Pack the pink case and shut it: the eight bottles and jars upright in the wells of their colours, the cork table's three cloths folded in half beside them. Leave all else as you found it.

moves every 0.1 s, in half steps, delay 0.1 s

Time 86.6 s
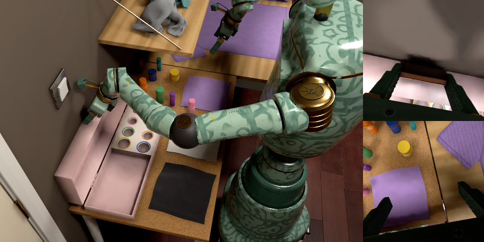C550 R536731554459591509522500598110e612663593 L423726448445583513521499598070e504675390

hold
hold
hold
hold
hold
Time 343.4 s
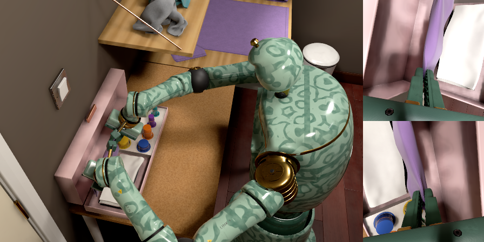C550 R442743433453588503414453519007e515716482 L434744396464583542586547481005e503724327

hold
hold
R501500502 L503498501
R501500504
L503496501
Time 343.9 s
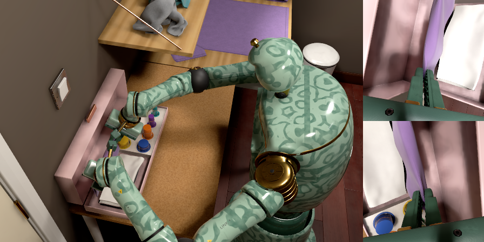C550 R442743433453588503414453519007e515716482 L434744396464583542586547481005e503724327

hold
L502498499
hold
hold
hold
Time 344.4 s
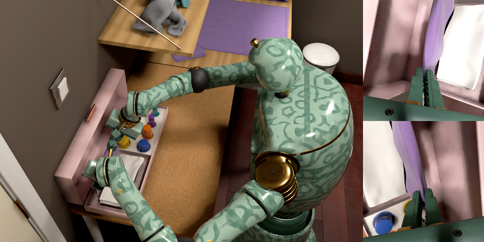C550 R442743434453588503414453519007e515716482 L435744396464583542586547481005e503724327

hold
hold
hold
hold
hold
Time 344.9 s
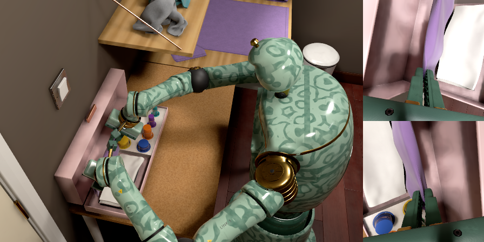C550 R442743434453588503414453519007e515716482 L435744396464583542586547481005e503724327

hold
hold
hold
hold
hold
